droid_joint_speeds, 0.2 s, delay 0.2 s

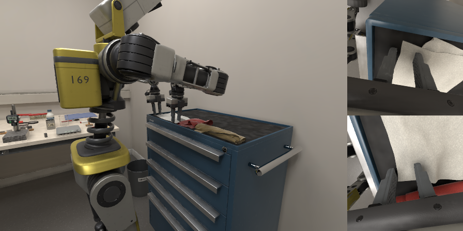R joints 78 1 -86 87 -103 85 -8, 393 102 413, 2 13 -99, 100 5 3, 30. L joints 104 73 -117 113 -87 70 -52, 391 314 413, 4 -13 -99, 100 0 4, 28. Torso joints 484. Base. Camera -117 -626 614, 55 81 -20, 83 -56 0

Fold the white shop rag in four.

[-0.02, 0.00, -0.02, -0.01, -0.01, -0.02, 0.00, 0.73, -0.03, -0.02, -0.01, -0.03, -0.01, -0.03, -0.01, 0.75, 0.000, 0.000, 0.000, 0.00]
